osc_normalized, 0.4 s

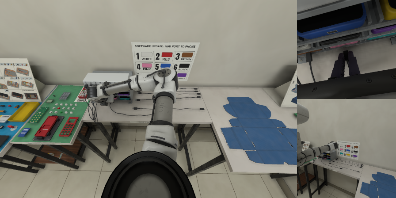R 740 268 36, 50 -2 -87, -2 -100 1, 11. Base. Head 0 49. Camera 248 0 619, 66 0 -75, 0 -100 0

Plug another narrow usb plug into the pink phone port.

[0.045, 0.003, 0.004, 0.000, 0.000, 0.000, 1.00, 0.000, 0.000, 0.000, 0.000, 0.000]
